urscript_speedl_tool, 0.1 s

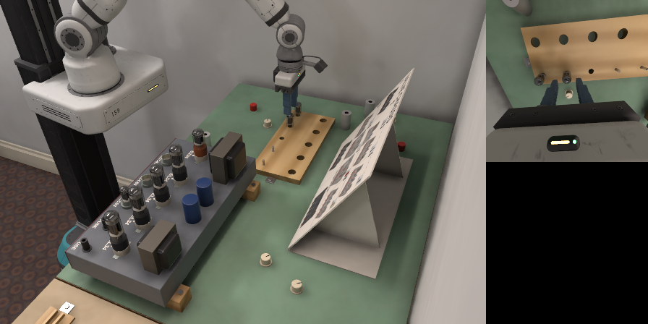R 96 710 1130, 0 100 0, -43 0 -90, 35. Base. Camera 795, -3 62 78, 100 6 0

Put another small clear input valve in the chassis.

speedl(in_tool([-0.001, 0.000, 0.126, 0.00, 0.00, 0.00]), a=5)
rq_move(174)
set_base([0.000, 0.000, 0.00])
